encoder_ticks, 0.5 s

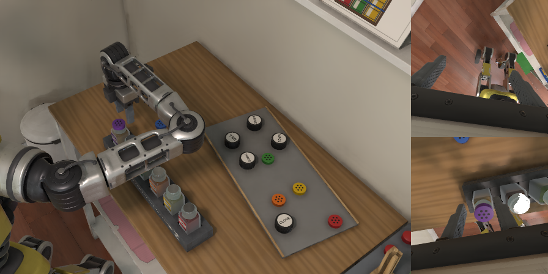R joints 94 46 -79 109 -83 102 -82, 410 -180 961, 0 0 -100, -56 -83 0, 48. L joints -13 139 42 98 141 -99 37, 347 249 1169, 0 0 -100, 0 -100 0, 110. Torso joints 338. Base. Camera -479 -719 1973, 64 21 -74, 31 -95 0
3113,2576,1145,3294,1101,3205,1119,48,1905,3628,2528,3165,3650,917,2470,110,338,0,0,2048

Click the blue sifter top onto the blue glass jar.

3027,2539,1101,3028,990,3117,861,54,1905,3627,2528,3165,3650,917,2470,110,338,0,0,2048
